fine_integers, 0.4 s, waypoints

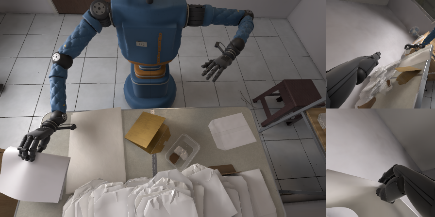R 819 -495 885, 97 -18 -16, 16 -3 99, 0, tips 18 43 121, 24 57 124, 6 59 124, -13 55 121. L 487 280 951, 48 -43 -77, -56 52 -64, 27, tips 57 -103 74, 33 -140 100, 6 -153 101, -22 -144 97. Camera 952 -17 1587, -43 9 -90, 7 100 6
81932,-49498,88524,14178,11786,10107,0,1752,4297,12116,2446,5748,12375,560,5861,12354,-1330,5516,12099,48714,27954,95091,-10927,24863,-9026,2707,5744,-10303,7389,3300,-14032,9973,560,-15288,10129,-2189,-14431,9664

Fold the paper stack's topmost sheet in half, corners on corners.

78369,-48890,84041,15394,12813,9363,0,1768,4747,11968,2456,5438,12228,560,5787,12363,-1347,5506,12100,48742,27987,95075,-10928,24857,-9024,2753,5816,-10322,7392,3324,-14319,9553,560,-15247,10125,-2137,-14379,9691
